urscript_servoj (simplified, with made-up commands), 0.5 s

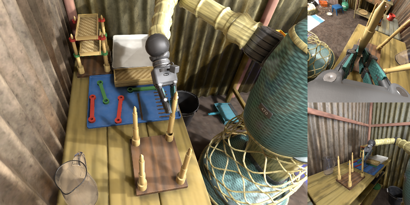R joints 112 73 71 135 125 42 -37, 526 -128 192, 6 78 -63, 100 -9 -1, 14. Torso joints 431. Camera 792 303 766, -28 -61 -74, -93 38 4
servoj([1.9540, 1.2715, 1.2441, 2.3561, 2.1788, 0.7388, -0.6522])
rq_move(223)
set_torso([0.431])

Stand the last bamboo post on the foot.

servoj([1.8880, 1.2721, 1.2527, 2.3593, 2.1333, 0.7129, -0.6610])
rq_move(255)
set_torso([0.433])
